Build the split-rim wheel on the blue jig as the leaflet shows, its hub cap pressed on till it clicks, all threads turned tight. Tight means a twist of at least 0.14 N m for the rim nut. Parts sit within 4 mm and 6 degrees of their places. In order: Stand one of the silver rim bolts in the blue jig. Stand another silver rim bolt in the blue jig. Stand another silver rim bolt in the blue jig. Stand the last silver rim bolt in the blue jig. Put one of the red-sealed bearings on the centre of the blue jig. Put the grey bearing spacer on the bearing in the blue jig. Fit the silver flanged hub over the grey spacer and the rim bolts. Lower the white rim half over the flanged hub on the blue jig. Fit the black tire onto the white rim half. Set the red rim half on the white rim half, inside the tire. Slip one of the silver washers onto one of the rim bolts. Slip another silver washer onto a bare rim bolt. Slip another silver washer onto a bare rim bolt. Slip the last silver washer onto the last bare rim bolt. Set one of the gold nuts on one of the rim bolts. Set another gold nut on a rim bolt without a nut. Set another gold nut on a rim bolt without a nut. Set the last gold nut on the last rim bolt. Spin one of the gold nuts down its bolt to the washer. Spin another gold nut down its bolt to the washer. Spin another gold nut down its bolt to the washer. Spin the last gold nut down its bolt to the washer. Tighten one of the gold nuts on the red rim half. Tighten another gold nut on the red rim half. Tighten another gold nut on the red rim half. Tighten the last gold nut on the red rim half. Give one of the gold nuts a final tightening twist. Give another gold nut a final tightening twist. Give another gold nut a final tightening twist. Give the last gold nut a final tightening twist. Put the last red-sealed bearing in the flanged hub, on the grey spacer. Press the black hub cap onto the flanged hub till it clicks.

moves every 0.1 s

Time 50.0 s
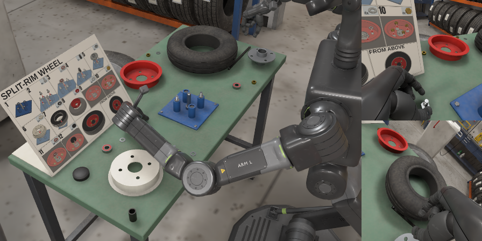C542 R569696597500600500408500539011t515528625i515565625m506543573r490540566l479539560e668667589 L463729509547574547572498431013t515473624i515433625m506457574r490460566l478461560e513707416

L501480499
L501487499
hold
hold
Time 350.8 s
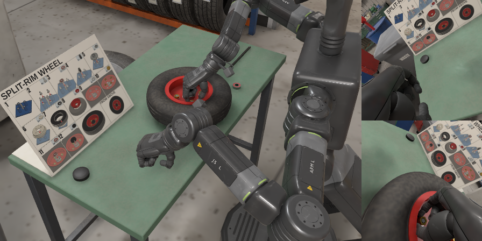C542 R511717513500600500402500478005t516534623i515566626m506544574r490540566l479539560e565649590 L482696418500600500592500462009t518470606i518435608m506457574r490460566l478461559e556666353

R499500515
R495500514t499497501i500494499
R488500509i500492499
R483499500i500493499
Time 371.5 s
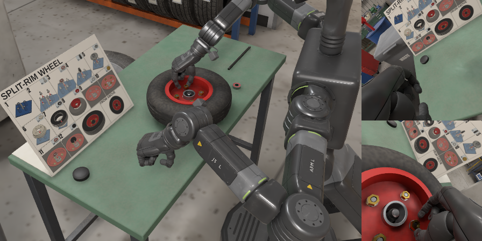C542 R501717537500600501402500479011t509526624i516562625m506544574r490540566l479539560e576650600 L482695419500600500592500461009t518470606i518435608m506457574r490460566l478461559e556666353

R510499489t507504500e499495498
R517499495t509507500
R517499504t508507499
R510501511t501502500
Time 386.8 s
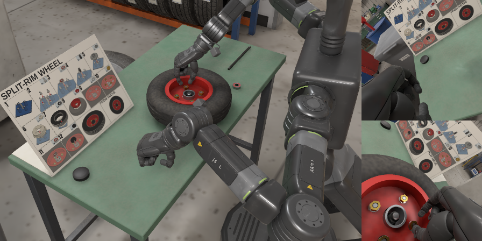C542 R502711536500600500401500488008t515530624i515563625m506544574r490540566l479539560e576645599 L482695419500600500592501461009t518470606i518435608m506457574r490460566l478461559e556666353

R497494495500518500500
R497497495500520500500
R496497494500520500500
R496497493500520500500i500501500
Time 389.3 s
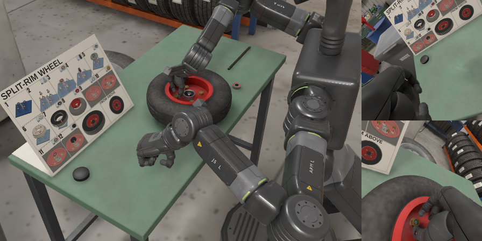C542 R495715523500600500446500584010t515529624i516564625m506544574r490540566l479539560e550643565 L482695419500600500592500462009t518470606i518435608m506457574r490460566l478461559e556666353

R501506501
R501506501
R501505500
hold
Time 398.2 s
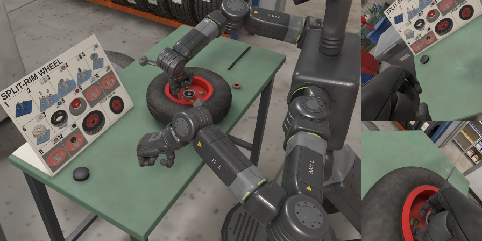C542 R495715523500600500529500596010t515529624i515565626m506543574r490541566l479539559e543654552 L482695419500600500592500462009t518470606i518435608m506457574r490460566l478461559e556667353

R502499500500487500500e502500507
R502499501500482500500e502504511
R501499501500481500500
R501499501500481501500
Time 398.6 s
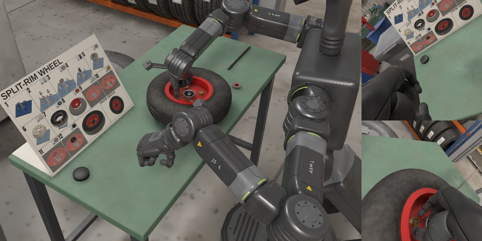C542 R495715523500600500507500600010t515529624i515565626m506543574r490541566l479539559e544654556 L482695419500600500592500462009t518470606i518435608m506457574r490460566l478461559e556667353

R500498500500482501500
R501498500500482500500
R501498501500481500500e505489509
R501498501500481500500
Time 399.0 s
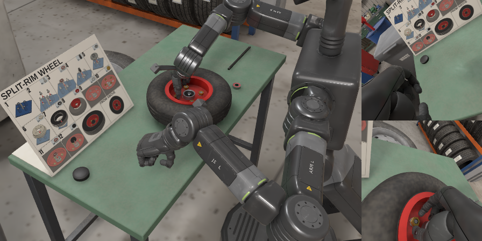C542 R495714523500600500477500597010t515529624i515565626m506543574r490541566l479539559e546651560 L482696419500600500592500462009t518470606i518435608m506457574r490460566l478461559e556667353

R501498501500482500500
R501498501500482500500
R501499501500481500500
R501499501500481500500
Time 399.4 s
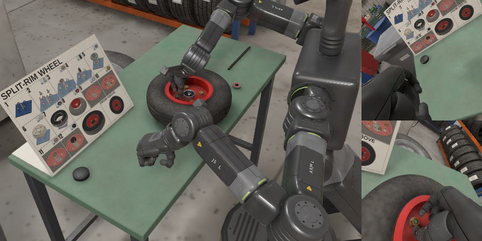C542 R495714523500600500451500587010t515529624i515565626m506543574r490541566l479539559e548648565 L482695419500600500592500462009t518470606i518435608m506457574r490460566l478461559e556667353

R501499501500482501500
R501498501500484501500e506502514
R501499501500487500500
R500499501500493500500
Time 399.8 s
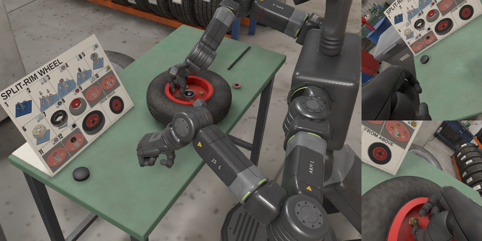C542 R495714523500600500435499576010t515529624i515565626m506543574r490541566l479539559e551648571 L482695419500600500592500462009t518470606i518435608m506457574r490460566l478461559e556667353

hold
hold
R501499501499500500500
hold
hold
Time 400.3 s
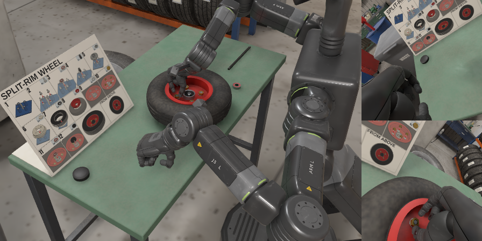C542 R495714523500600500433500574010t515529624i515565626m506543574r490541566l479539559e551648572 L482695419500600500592500462009t518470606i518435608m506457574r490460566l478461559e556667353

R501500501500503500500
R501502500500505500500
R501505500500504500500
R501507500
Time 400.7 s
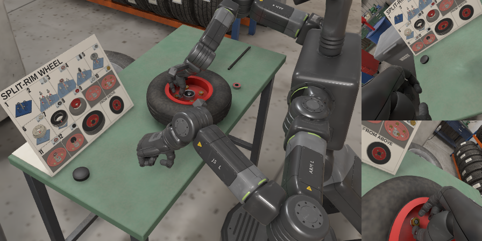C542 R495715523500600500436500577010t515529624i515565626m506543574r490541566l479539559e551649571 L482695419500600500592500462009t518470606i518435608m506457574r490460566l478461559e556667353

R501507501
R501505501
hold
hold
Rt500502500i500496500
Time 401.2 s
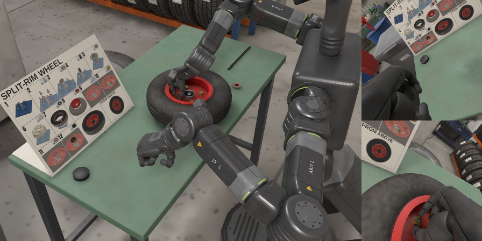C542 R495717523500600500437500578010t515529624i515565626m506543574r490541566l479539559e550650570 L482695419500600500592500462009t518470606i518435608m506457574r490460566l478461559e556667353

Rt500504500i501494500
Rt500504500i501493499
Rt500504500i501493499
Rt500506498i501491497
Rt502522492i504477491m500500497r500500498l500500498
Rt504535483i507465481r500500497
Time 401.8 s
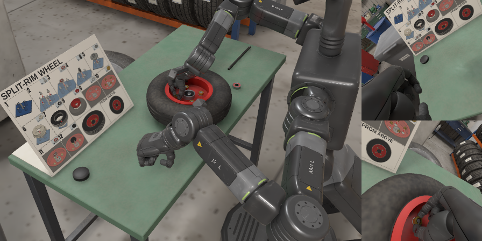C542 R495717523500600500437500578004t515532624i516560626m506543574r490541566l479539559e550650570 L482695419500600500592500462009t518470606i518435608m506457574r490460566l478461559e556667353

R501500500t505538480i508462477m500500497l501500497
Rt505538480i508462477m500500497r500500497
Rm500500497r500500497l501501498
Rm500500497l500501498
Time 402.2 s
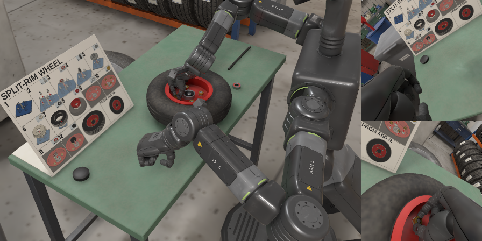C542 R495717523499600500437500578002t515534624i516559625m507544569r490541561l479540556e550650570 L482695419500600500592500462009t518470606i518435608m506457574r490460566l478461559e556667353

Rm500500497r500500497l500500498
Rm500500497l500500498
Rm500500497r500501497l500501498
R501500501500503500500
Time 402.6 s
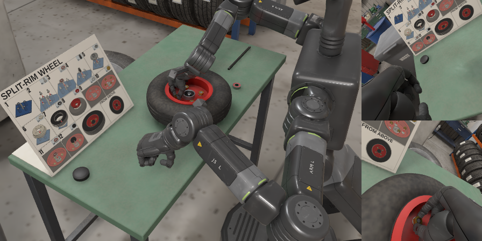C542 R495717523499600500437500578002t515534624i516559625m507544566r490541559l479540553e550650570 L482695419500600500592500462009t518470606i518435608m506457574r490460566l478461559e556667353

R501500501500508500500m500501497l500501498
R501500501500512499500r499501499
R501500501500514499500
R502500501500514500500
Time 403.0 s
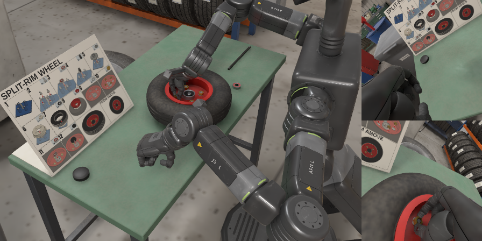C542 R495717523500600500449499586002t513534623i516559625m507545563r490542557l478541551e548651567 L482696419500600500592500462009t518470606i518435608m506457574r490460566l478461559e556667353

R502500501499514500500
R502500501499514500500t509537480r500501499
R502500501500514500500
R503500501500514499500
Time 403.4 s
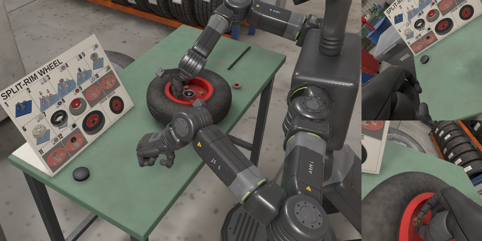C542 R495717523499600500467500595002t510535623i517558625m507545563r490543556l478541551e547652563 L482696419500600500592500462009t518470606i518435608m506457574r490460566l478461559e556667353

R503500501500514499500t512537480
R503500501500514499500e496500488
R504499500500514500500t515537480i507463478e496505490
R504499500499514500500e496508492
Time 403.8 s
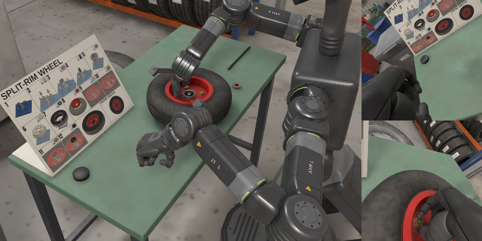C542 R494717523499600501487499599001t508535623i517558625m507545563r490543556l478541551e545653559 L482695419500600500592500462009t518470606i518435608m506457574r490460566l478461559e556667353

R504500500499514499500e496510492
R504499500500512499500t518538480
R504499500500509499500
R502499500500499500500t520538479
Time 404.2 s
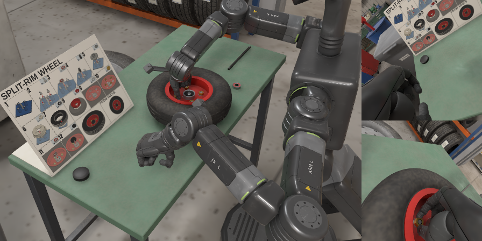C542 R494717524499600500504500600001t506535623i518557625m507545563r490543556l478541551e544656557 L482696419500600500592500462009t518470606i518435608m506457574r490460566l478461559e556667353

hold
Rt522538478i507465479
hold
hold
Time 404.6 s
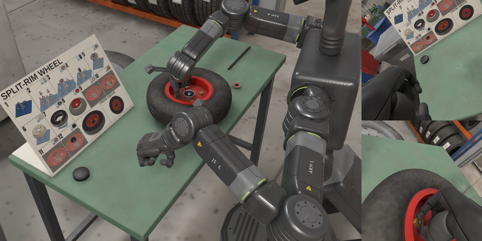C542 R494717524499600501499499600001t507535623i517557625m507545563r490543556l478541551e544656557 L482695419500600500592500462009t518470606i518435608m506457574r490460566l478461559e556667353

R504498500t517533484i505470484
R505499500499500499500t508513497i501488496
R505499500t500499500i500501500
Rt500499500
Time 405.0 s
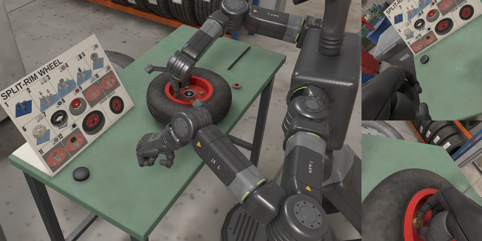C542 R495717524500600500499500600004t507533623i518560625m507545563r490543556l478541551e544656558 L482696419500600500592500462009t518470606i518435608m506457574r490460566l478461559e556667353

Rt500499500i500501500
Rt500498500i500500499
Rt500496500i500502499
hold
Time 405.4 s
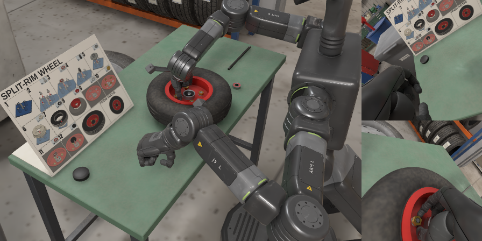C542 R495717523500600500499500600008t507530623i517563625m507545563r490543556l478541551e544656558 L482695419500600500592500462009t518470606i518435608m506457574r490460566l478461559e556667353

R501498500i500502500
R504488501500499500500
R508478503500496500500e505482506
R514479504500491501500t502499500i499499500m500499503r500499502l500499501e509473511
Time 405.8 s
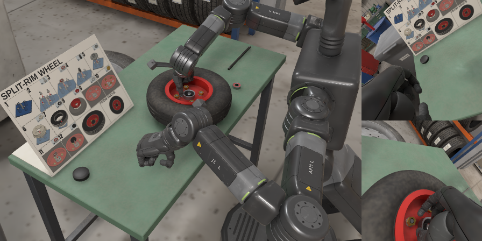C542 R497712524500600500495500600010t507529623i517564625m507545563r490543556l478541551e545652559 L482696419500600500592500462009t518470606i518435608m506457574r490460566l478461559e556667353

R519487505500486501500t505499501i499500500m500499506r500497503l501497503e512471515
R523493506500484500500t506500501i498500500m500500506r500498506l500498505e514474517
R524495507500483499500t506499501i499501500m500500508r500499508l501499507e514479518
R525496506500483499500t504504499i500497499r500500505e514485520
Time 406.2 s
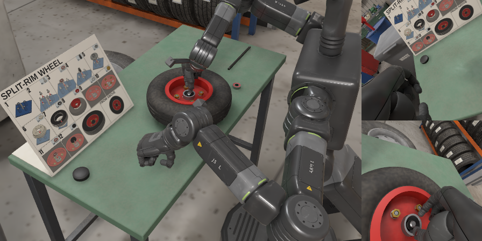C542 R506709526500600500472500596010t514528624i516564625m507544572r490540564l479539558e551642566 L482695419500600500592500461009t518470606i518435608m506457574r490460566l478461559e556667353

R524495506500483500500t502501500i500499500r500500503e514490521
R523497506500483500500t501505499i500496499m499500500r500501500l500501500
R521499505500484500500t501508498i501493498m500500497r500500497l500500498
R516508504500488500500t500498501i499503501m500500501r500500501l500500501
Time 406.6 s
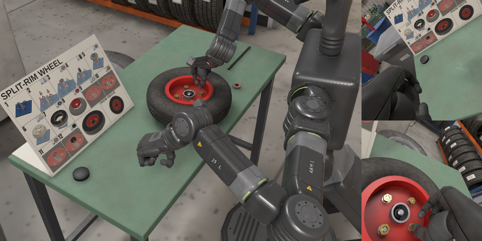C542 R515709528499600500450500587001t515535622i516558623m506544572r490541563l479539558e557638575 L482695419500600500592500462009t518470606i518435608m506457574r490460566l478461559e556667353

R511517503500493499500m500500502
R506515502
hold
R501500501
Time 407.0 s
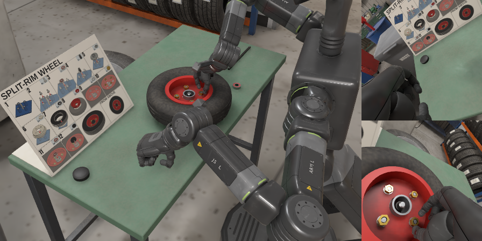C542 R518714528500600500447500585010t515529624i515565625m506544574r490540566l479539560e557641577 L482695419500600500592500462009t518470606i518435608m506457574r490460566l478461559e556667353

hold
hold
R500500501500494501500
R499501501500490501500
R499503501499491501500
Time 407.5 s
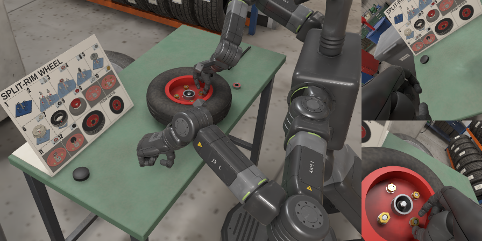C542 R517714528500600500440500580010t515529624i515565625m506544574r490540566l479539560e558641578 L482695419500600500592500462009t518470606i518435608m506457574r490460566l478461559e556667353

R500505501499494500500
R500507501500497500500
R501507501
hold
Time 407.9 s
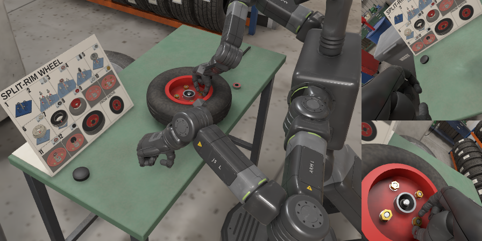C542 R517717529500600500437500577010t515529624i515565625m506544574r490540566l479539560e558642579 L482695419500600500592500462009t518470606i518435608m506457574r490460566l478461559e556667353

R501501500
hold
Rt500505500i501495500
R501500501
Rt500505500i501494500
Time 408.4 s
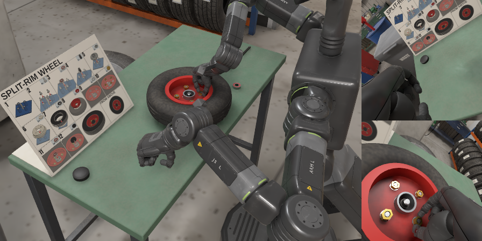C542 R517717528499600500437500577006t515532625i516562626m506544574r490540566l479539560e558642579 L482695419500600500592501462009t518470606i518435608m506457574r490460566l478461559e556667353

Rt500499500i500494500
Rt501508498i501492498
Rt502524491i504477490m500500497r500500498l500500498
Rt504538482i507466481r500500497l501500497
Rt505541478i508463477m500500497r500500497
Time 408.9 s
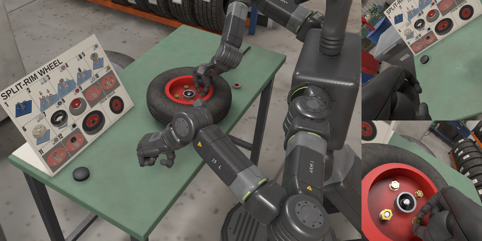C542 R517717529499600500437500578003t515533624i516559625m506544572r490540564l479539558e558643579 L482695419500600500592500462009t518470606i518435608m506457574r490460566l478461559e556667353

Ri508463477m500500497r500500497l501501497
Rm500500497r500500497
Rm500500497r500500497l500500498
Rm500500497r500500497l500500498
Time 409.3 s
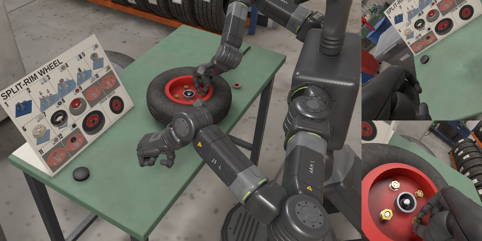C542 R517717529499600500437500578002t515534624i516559625m506544569r490540561l479540555e558643579 L482695419500600500592500462009t518470606i518435608m506457574r490460566l478461559e556667353

hold
Rm500500497r500501497l500501498
hold
R500500501500504500500m500500497l500501498
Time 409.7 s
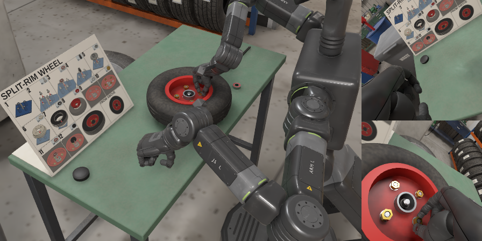C542 R517717529499600500437500578003t515534624i516559625m507544565r490541557l479541552e558643579 L482695419500600500592500462009t518470606i518435608m506457574r490460566l478461559e556667353

R501500501500511500500
R501500501500516500500t506540479i508463478m500501498r500501499l500501499
R501500501500518499500
R502500501500518499500
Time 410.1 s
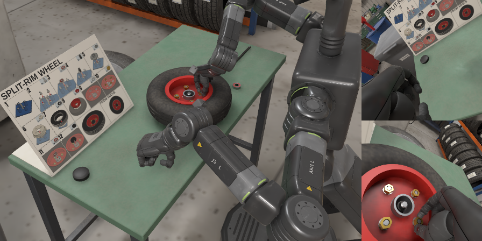C542 R517717528500600500456500590003t512534624i516559625m507545563r490542556l478542551e555644576 L482696419500600500592500462009t518470606i518435608m506457574r490460566l478461559e556667353

R502500501500518500500t510540479r499501499
R502500501500518500500
R503500501499518500500e493500490
R503500501499518499500e496492487
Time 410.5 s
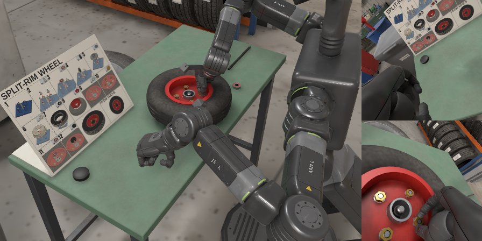C542 R517717528499600500477500597002t510534624i517558625m507545563r490543556l478542551e552645572 L482696419500600500592500462009t518470606i518435608m506457574r490460566l478461559e556667353

R503500501500519499500
R503500501500519499500t513540479
R503500500500518500500e496497489
R503500500500518500500t515540478e497492487
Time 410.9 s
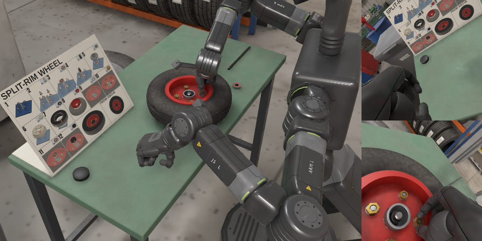C542 R517717529499600501507499600002t509535623i517558625m507545563r490543556l478542551e551643567 L482696419500600500592500462009t518470606i518435608m506457574r490460566l478461559e556667353

R503499500500518499500e497494488
R503499500499515499500
R503499500499511500500t517540478
R503500500499508500500
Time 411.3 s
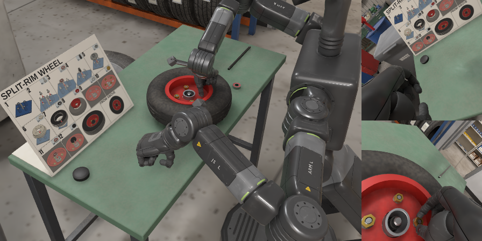C542 R517717529499600500526500597002t509534623i517558625m507545563r490543556l478542551e550642564 L482695419500600500592500462009t518470606i518435608m506457574r490460566l478461559e556667353

R503500499500506500500
R503499499500506499500t518540478i507464479
R503500499499506499500
R503500499499506500500
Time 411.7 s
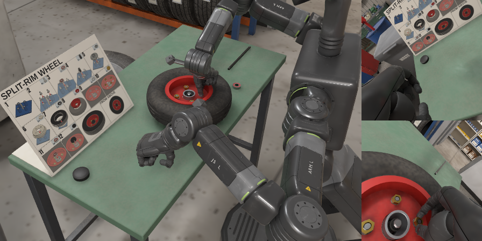C542 R517717529500600501534499594002t510534624i517558625m507545563r490543556l478542551e549642564 L482696419500600500592500462009t518470606i518435608m506457574r490460566l478461559e556667353

R503500499499507500500t518541477
R503500499499507500500
R503500499499506500500
R501499500500499500500
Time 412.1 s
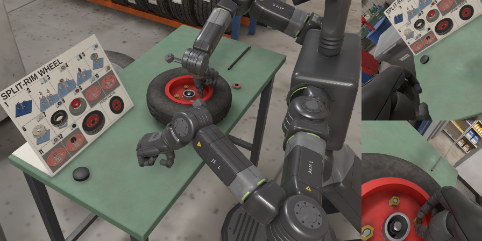C542 R517717529499600501541500591002t510534624i517558625m507545563r490543556l478542551e549643564 L482696419500600500592500462009t518470606i518435608m506457574r490460566l478461559e556667353

Rt519541477i507464479
hold
hold
hold
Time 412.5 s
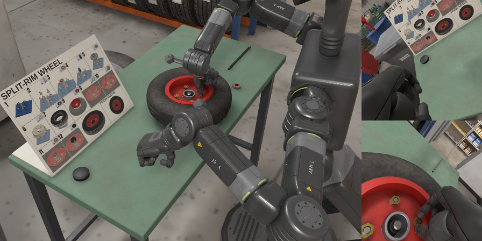C542 R517717529500600501538499592003t511534624i517558625m507545563r490543556l478542551e549643563 L482695419500600500592500462009t518470606i518435608m506457574r490460566l478461559e556667353

R502499500499504500500t519541476i508465479
R503499500499508500500
R503500500499510499500
R502500499499510499500
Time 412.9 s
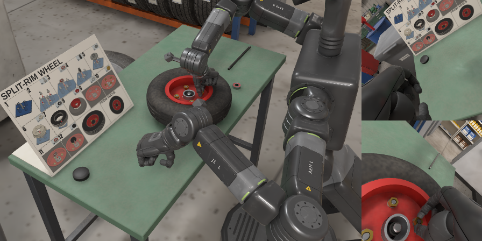C542 R517717529500600500547500588003t512533624i516558625m507545563r490543556l478542551e549644564 L482696419500600500592500462009t518470606i518435608m506457574r490460566l478461559e556667353

R502499499499507500500i508465480
hold
hold
R502500499500506500500
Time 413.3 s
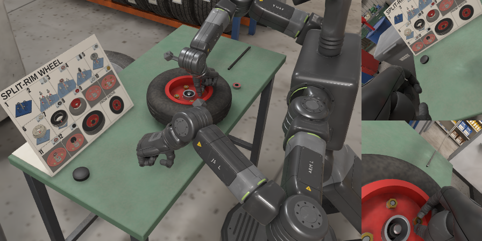C542 R517717529500600500551500586003t513534624i516558625m507545563r490543556l478542551e549644564 L482695419500600500592500462009t518470606i518435608m506457574r490460566l478461559e556667353

R502500499500510500500
R502500499500508500500
R502500500499504500500
hold
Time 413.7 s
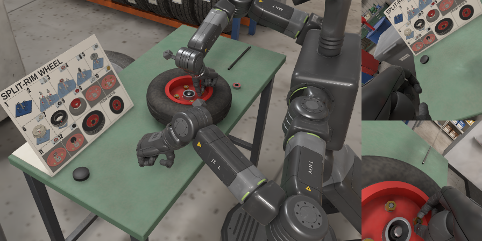C542 R517717529500600500558500581003t513534624i516558625m507545563r490543556l478542551e548645563 L482696419500600500592500462009t518470606i518435608m506457574r490460566l478461559e556667353

hold
R502500500500494500500
R502500500500487500500t514532485i505472486
R502500500499489501500t505512497i501490497
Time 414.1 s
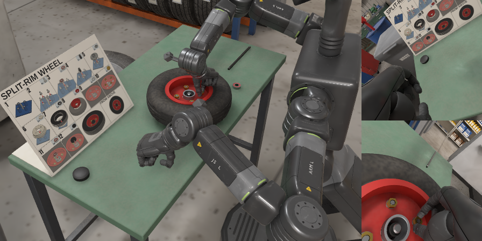C542 R517717528500600501548499588004t515533624i516559625m507545563r490543556l478542551e549644563 L482695419500600500592500462009t518470606i518435608m506457574r490460566l478461559e556667353

Rt498500500i500501500
Rt498499500i500501500
R501500500t499499499i500502500
Rt500498499i500502500
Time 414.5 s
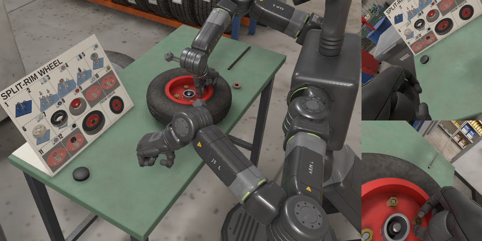C542 R517717528500600500547500588007t513531624i516561626m507545563r490543556l478542551e549644564 L482696419500600500592500462009t518470606i518435608m506457574r490460566l478461559e556667353

Rt500495500i499505500m500500502r500499501l500499501
Rt501497500i499506499r501497503l500500503
Ri498506499m500499507r500498506l500499503
Ri498506500m500497506l501498506
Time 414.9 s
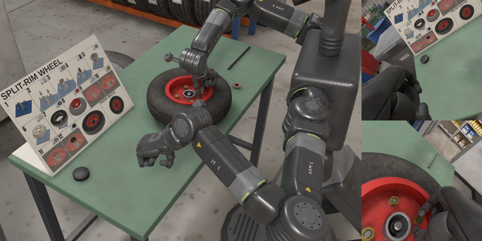C542 R517717528500600500547500588011t514528624i516564625m507544568r490540560l478541554e549644563 L482696418500600500592500462009t518470606i518435608m506457574r490460566l478461559e556667353

Rt501501500i498506500m500499506r500500503l501499503
Rm500500505r500500502l500500503
Ri498506500r500500502l500500502
Ri498507501r500500502
Rr500500502
